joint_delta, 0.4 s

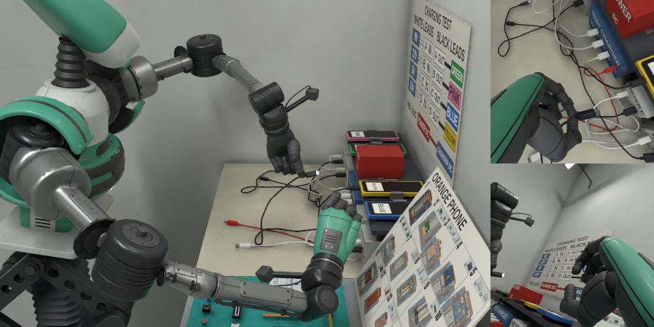R joints 75 44 -93 67 -144 -68 -127, 590 -96 181, 23 95 -19, 14 16 98, 7, tips 17 31 106, 18 63 107, 6 43 74, -10 40 66, -21 39 60. L joints 113 45 -105 111 -103 87 -12, 528 151 151, 38 -39 -84, 3 -90 44, 0, tips 17 -37 107, 20 -51 108, 7 -44 68, -10 -42 60, -21 -41 55. Torso joints 229. Base. Camera 503 -1185 714, -8 93 -36, 100 8 -2

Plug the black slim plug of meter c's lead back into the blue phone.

R500500500499500499500500i500499500m500500501r500499500l500500500 L409437579373556324499501t502485491i502513491m500500499r500500499l500500499 B500500500
